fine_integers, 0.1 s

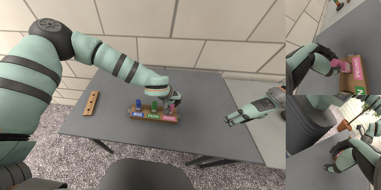R 328 -289 172, 0 1 -100, -25 97 1, 34, tips 12 16 105, 20 62 105, 5 63 105. L 414 -82 102, 1 1 -100, -56 83 1, 18, tips 12 -24 104, 19 -55 105, 5 -55 105. Base. Head 8 45. Camera 131 10 525, 61 10 -78, 14 -99 -2
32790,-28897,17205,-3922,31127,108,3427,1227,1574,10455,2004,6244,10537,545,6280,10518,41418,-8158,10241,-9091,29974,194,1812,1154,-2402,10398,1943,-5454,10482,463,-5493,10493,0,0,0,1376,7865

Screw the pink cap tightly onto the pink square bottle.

32754,-28977,17188,-3924,31127,100,3426,1242,1578,10457,2002,6240,10539,538,6246,10512,41636,-8265,10203,-4573,31079,76,300,1154,-3102,10198,1944,-5154,10382,463,-5093,10393,-3,1,-2,1376,7863
